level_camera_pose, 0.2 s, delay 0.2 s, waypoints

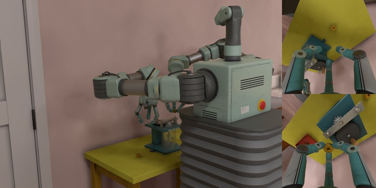R 164 462 1846, -4 100 4, -85 -5 52, 22, tips 0 -21 145, 16 9 146, -16 9 145. L 19 472 1701, -7 97 22, -94 1 -34, 44, tips 0 30 147, 26 -15 146, -25 -15 147. Base. Camera 661, -1 20 98, 100 3 0
R541615711496600504415495552022t500500500i500500500m500500500 L505618675493597522406501466044t500500500i500500500m500500500 B500500500

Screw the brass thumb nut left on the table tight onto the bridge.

R541615703500600500404500528008t500506497i492496496m507496497 L497636670490597523442513420043
